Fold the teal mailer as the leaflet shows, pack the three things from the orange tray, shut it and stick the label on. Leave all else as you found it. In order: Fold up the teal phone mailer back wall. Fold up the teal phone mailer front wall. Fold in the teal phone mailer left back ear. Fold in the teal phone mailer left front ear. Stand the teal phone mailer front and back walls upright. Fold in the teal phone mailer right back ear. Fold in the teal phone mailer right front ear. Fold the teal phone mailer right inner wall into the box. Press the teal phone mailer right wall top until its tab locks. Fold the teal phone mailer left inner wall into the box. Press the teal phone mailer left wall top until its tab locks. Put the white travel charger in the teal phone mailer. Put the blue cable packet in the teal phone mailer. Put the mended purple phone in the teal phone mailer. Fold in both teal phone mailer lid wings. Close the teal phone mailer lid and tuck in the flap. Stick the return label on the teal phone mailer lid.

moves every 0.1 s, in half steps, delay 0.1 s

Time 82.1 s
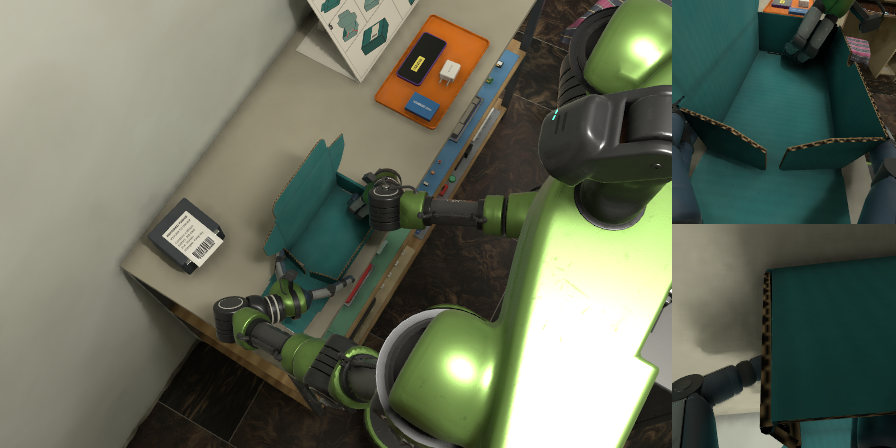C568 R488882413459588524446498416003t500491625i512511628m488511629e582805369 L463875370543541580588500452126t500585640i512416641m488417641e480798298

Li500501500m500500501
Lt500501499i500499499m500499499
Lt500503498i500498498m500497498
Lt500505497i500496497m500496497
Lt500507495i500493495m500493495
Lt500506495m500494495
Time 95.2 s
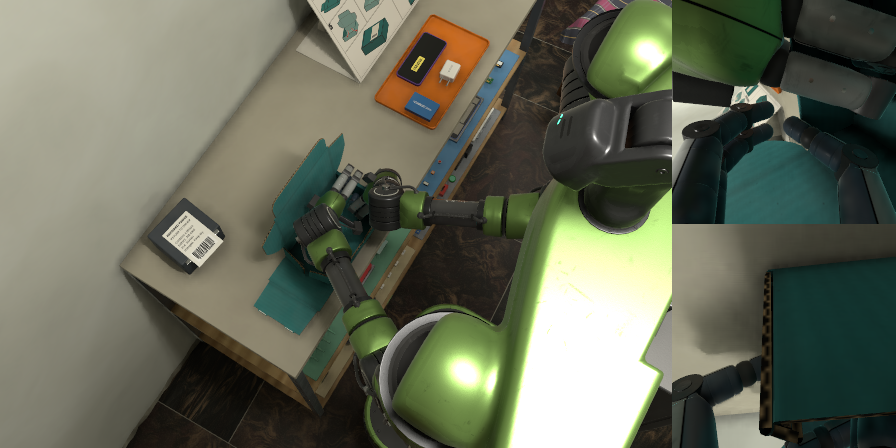C568 R488882412459588524446498416003t500491625i512511628m488511630e581805369 L483862415540539583456588480011t500511643i512483646m488483647e502803297

L499488477
L491484457t500539503i500497500m500496500
R503516499 L480482431t500537500i500495500m500495500
L474480412496500498500t500531499i500496500
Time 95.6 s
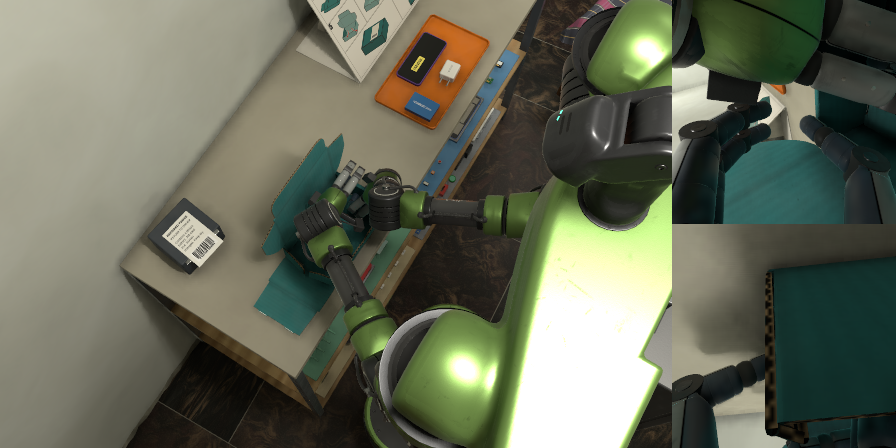C568 R488883412459588523446497416003t500491624i512512628m488511629e581805369 L483859413541540582456588479038t500535648i512480646m488480647e504805292

L473466415t500497498i500493500m500493500
L473466413t500501499i500493500m500493500
L476468413t500492500i500502498m500501498
L475468414t500500499i500490500m500490500
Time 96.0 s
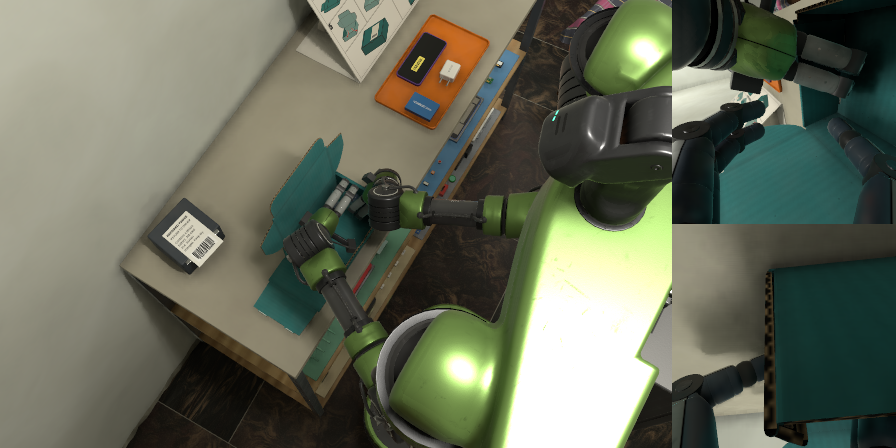C568 R488883412459588524446498416003t500491624i512512628m488511629e582805369 L479854399541541582457588478060t500550646i512473646m488473647e508806283

L476468413t500491499
L476470417t500490499
L483478439t500497500i500498500m500498500
L489488465t500494499i500506499m500506499
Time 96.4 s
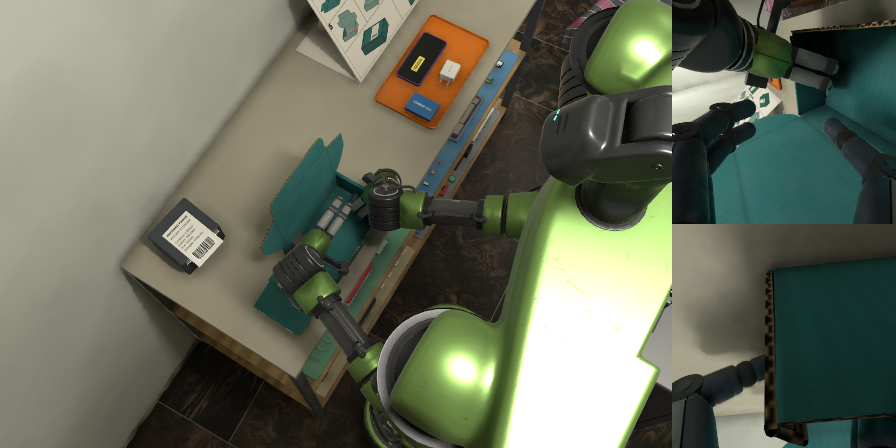C568 R488883412459588524446498416003t500491624i512512628m488511629e582805369 L475849385541540582457588478059t500542645i512465646m488465647e513806275

Lt500497500i500499500m500499500
Lt500494500i500502500m500502500
Lt500498500i500496500m500496500
Lt500499500i500497500
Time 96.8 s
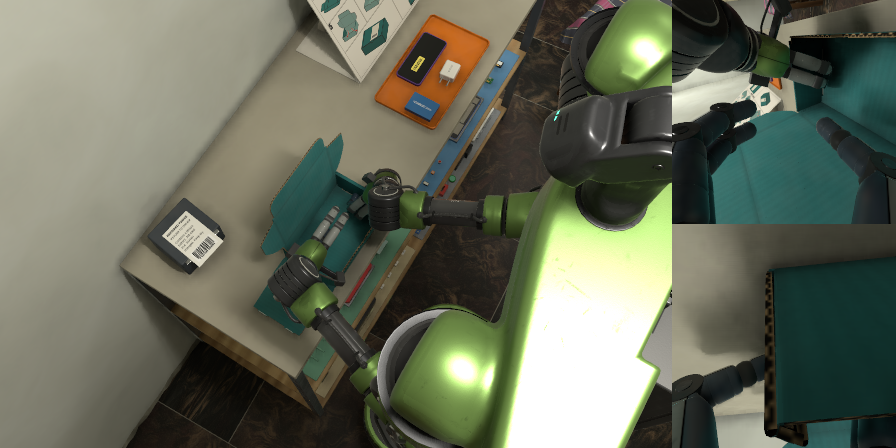C568 R488883412459588524446498416003t500491624i512512628m488511629e582805369 L474848382541540582457588478054t500537645i512466646m488466646e514806275

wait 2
L499502502
L497504501
hold
L497502501
hold
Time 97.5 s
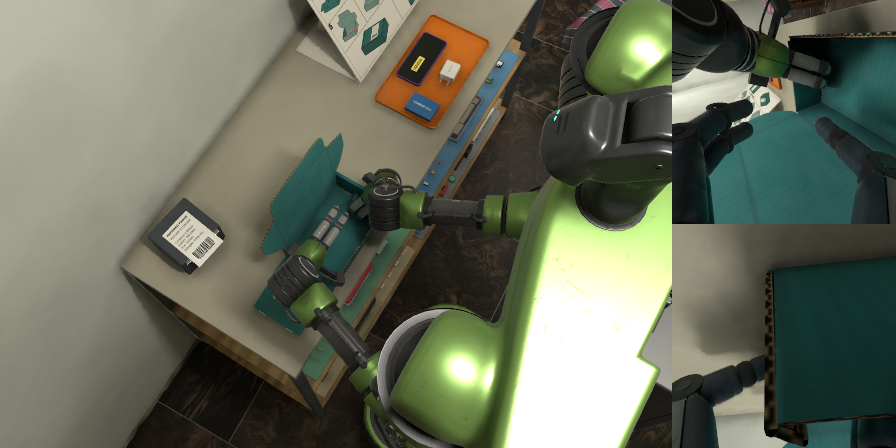C568 R488883412459588524446498416003t500491624i512512628m488511629e582805369 L474849383541540582457588478056t500537645i512464646m488464646e513806275

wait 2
L504506522t500496500i500504500m500504500
L509512543i500503500m500503500
L515516562t500486498i500510499m500510499
L516518567502500501500t500494500i500506500m500506500
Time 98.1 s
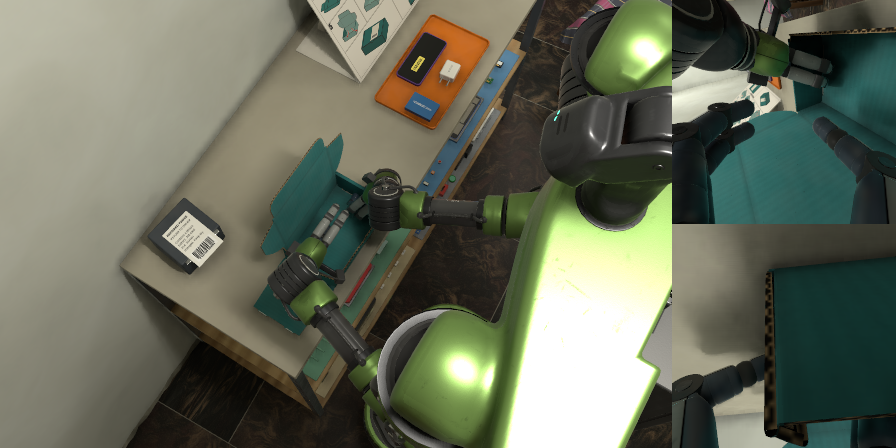C568 R488883412459588524446498416003t500491624i512512628m488511629e581805369 L474850386541540582457588478050t500534645i512467646m488467646e511806277

L515518569t500496500i500509500m500506500
L515518569t500497501i500507501m500507501
L514518571i500509501m500509501
L515518569t500496500i500504500m500504500
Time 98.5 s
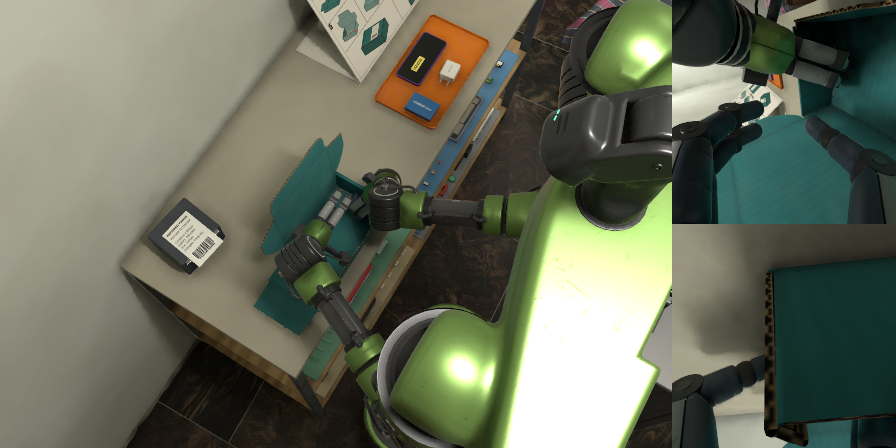C568 R488883412459588524446498416003t500491624i512512628m488511629e582805369 L477852397541540582457588479034t500526645i512476646m488475647e507806284

L517518570502500501500t500495500i500505500m500505500
L522518570t500495500i500504500m500504500
L524520569i500503500
L526522566t500495499i500505499m500505499
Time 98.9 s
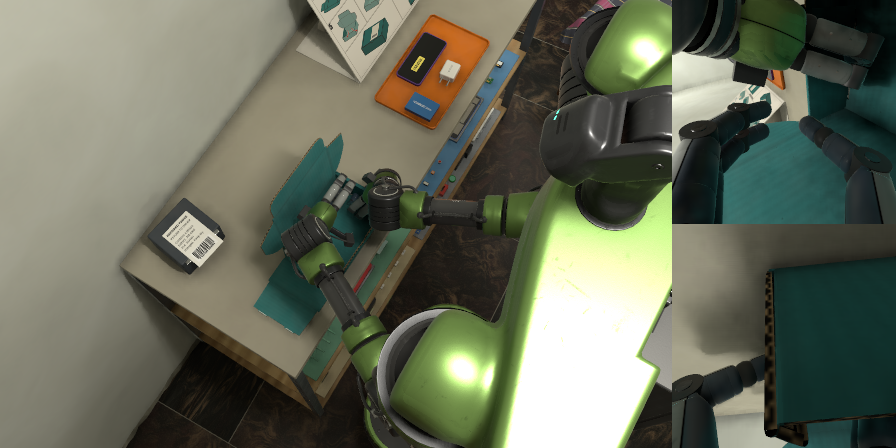C568 R488883412459588524446498416003t500491624i512512628m488511629e582805369 L480855408541539582457588480022t500521645i512482647m488481647e504805291

L520526547t500489496i500509497m500509497
L513528527t500499500i500499500m500501500
L506526510i500497501m500498501
L501522503
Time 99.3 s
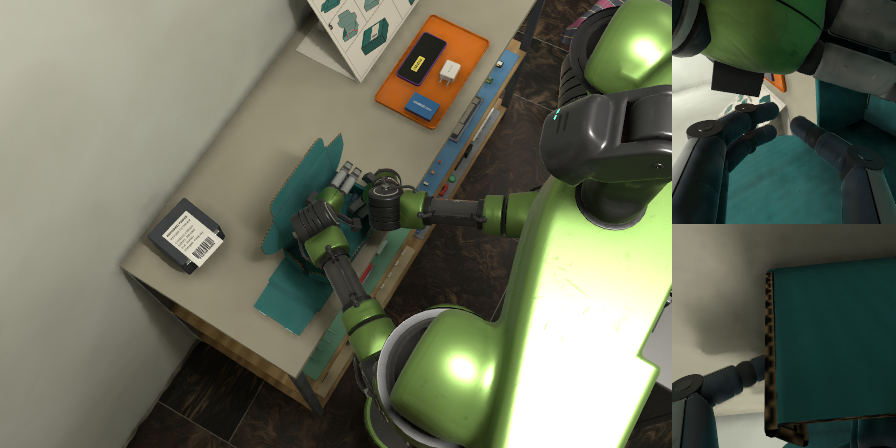C568 R488883412459588523446497416003t500491624i512512628m488511629e582805369 L483859415541539582457588480011t500515644i512486646m488486646e502804297

hold
hold
hold
L501506498t500504502
